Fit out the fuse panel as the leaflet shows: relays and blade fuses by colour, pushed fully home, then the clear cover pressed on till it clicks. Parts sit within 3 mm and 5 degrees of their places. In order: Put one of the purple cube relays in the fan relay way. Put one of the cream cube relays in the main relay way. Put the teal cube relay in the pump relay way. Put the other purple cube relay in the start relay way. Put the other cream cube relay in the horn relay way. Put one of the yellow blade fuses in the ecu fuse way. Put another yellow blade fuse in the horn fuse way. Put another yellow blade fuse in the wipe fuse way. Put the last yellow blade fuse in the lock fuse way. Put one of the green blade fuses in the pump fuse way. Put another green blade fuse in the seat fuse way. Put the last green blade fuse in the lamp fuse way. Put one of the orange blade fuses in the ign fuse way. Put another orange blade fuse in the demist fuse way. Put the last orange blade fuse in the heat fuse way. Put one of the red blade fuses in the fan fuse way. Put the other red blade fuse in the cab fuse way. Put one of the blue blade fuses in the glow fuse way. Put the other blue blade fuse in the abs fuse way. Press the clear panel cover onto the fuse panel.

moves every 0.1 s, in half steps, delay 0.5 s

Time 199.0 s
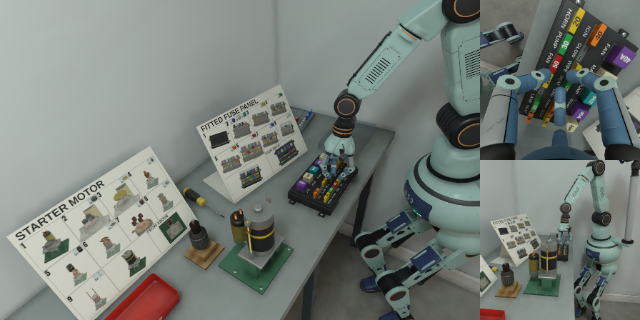C538 R559676451490599488423500563025t500477647i516509646m483510647e620548446

R502502627505494497500
R495502629505494497500
R488502628507494495500
R485502626507494495500
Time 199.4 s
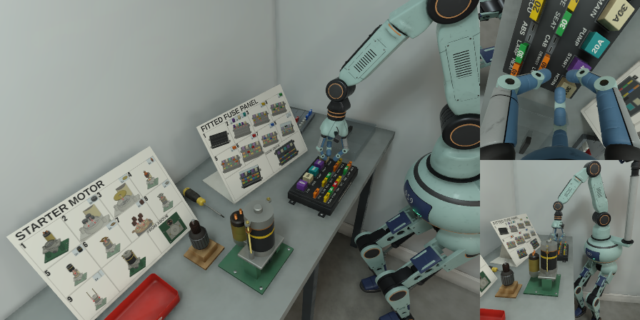C538 R561676478492599490420499560025t500477647i516509646m483510647e616550453

R479502626505494497500
R474502626505496497500
R468502621505496497500
R463502620505494497500
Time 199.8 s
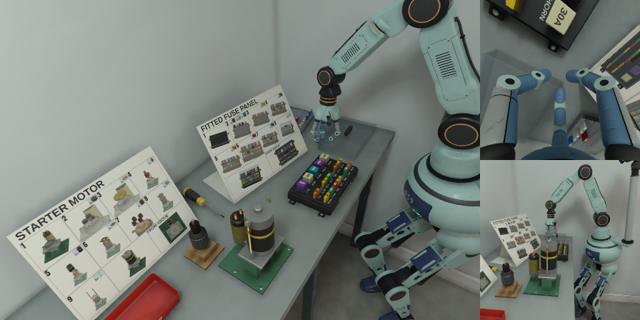C538 R560676506494600493418499557025t500477647i516509646m483510647e609555466

R462502621507494498500
R462502618507494498500
R467508604504496498500
R471516584504496498500
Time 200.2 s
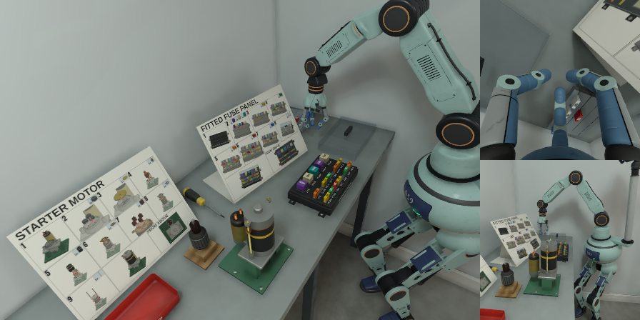C538 R554676533497600496416500554025t500477647i516509646m483510647e602565481

R483526552
R493530520
R498520506
hold
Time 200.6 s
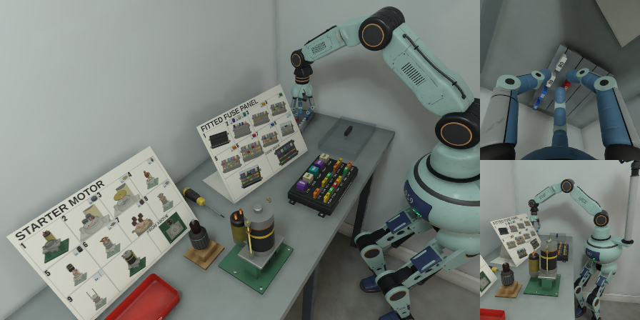C538 R546677558500600498413501550025t500477647i516509646m483510647e596580496

hold
hold
R499512499
R499524499
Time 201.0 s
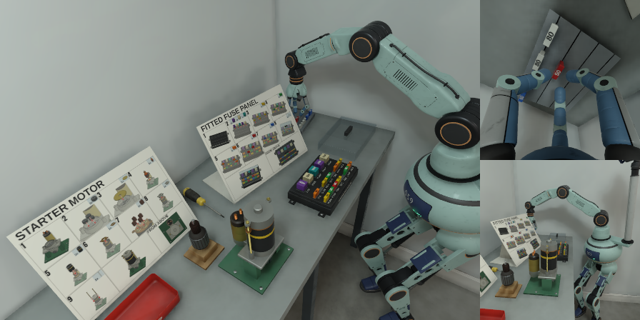C538 R544682565500600500413500549025t500477647i516509646m483510647e594588502

R499528499
R501526499
R501516499
hold
hold
